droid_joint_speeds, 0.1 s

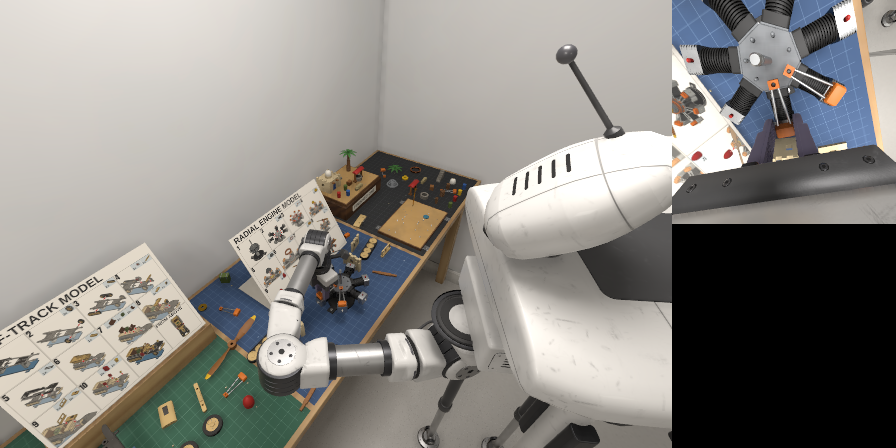R joints -20 97 90 118 84 87 35, 575 -270 105, 0 0 -100, -74 68 0, 25. Torso joints 624. Base. Camera 429 389 965, 10 -75 -65, -99 -11 -3

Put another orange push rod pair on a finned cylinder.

[0.00, -0.01, 0.01, 0.00, 0.01, -0.01, 0.00, 0.82, 0.000, 0.000, 0.000, 0.00]
